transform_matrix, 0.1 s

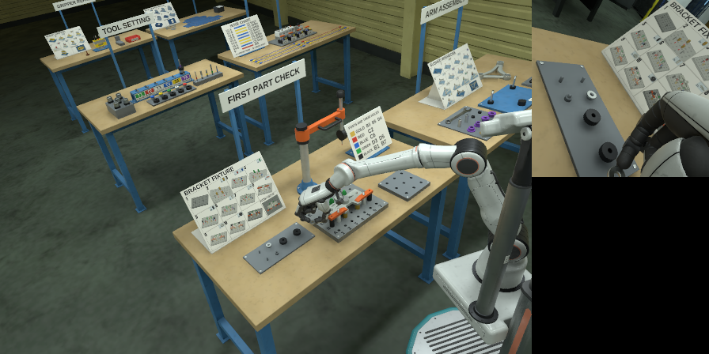R 472 573 85, 2 6 -100, 49 87 6, 7, tips 24 45 155, 25 83 157, 9 64 89, -14 60 80, -31 59 73. Base. Camera -709 918 1211, 81 -13 -57, -25 -96 -14
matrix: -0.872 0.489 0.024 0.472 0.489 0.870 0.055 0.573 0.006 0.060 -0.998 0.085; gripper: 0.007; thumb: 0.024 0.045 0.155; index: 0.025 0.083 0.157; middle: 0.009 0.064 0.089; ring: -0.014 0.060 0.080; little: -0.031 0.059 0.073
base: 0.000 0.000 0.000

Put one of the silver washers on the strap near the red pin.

matrix: -0.873 0.487 0.017 0.483 0.488 0.872 0.041 0.523 0.005 0.045 -0.999 0.098; gripper: 0.000; thumb: 0.025 0.051 0.153; index: 0.026 0.078 0.155; ring: -0.014 0.061 0.079; little: -0.030 0.059 0.073
